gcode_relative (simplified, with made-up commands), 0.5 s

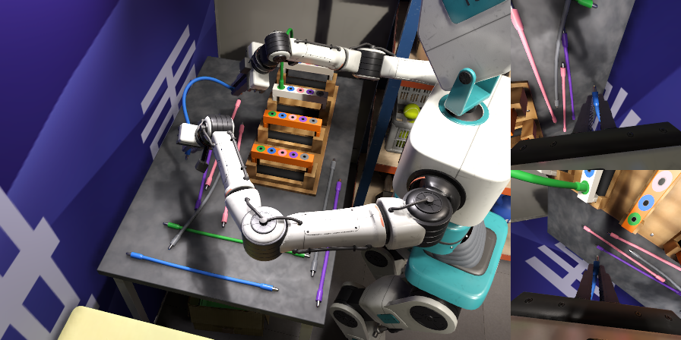R 679 -43 201, 56 -6 -83, -52 75 -41, 13. L 686 188 150, 59 -21 -78, 72 59 38, 13. Base. Camera 59 845 1120, 34 -54 -77, -85 -53 0

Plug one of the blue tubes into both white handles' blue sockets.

T1 G91 G1 X0.4 Y0.6 Z0.1 A0.1 B0.0 C-0.5 S0.3
T2 G91 G1 X0.0 Y0.0 Z0.0 A0.0 B0.0 C0.0 S0.3
M100 (base) -111.1 13.9 -13.9
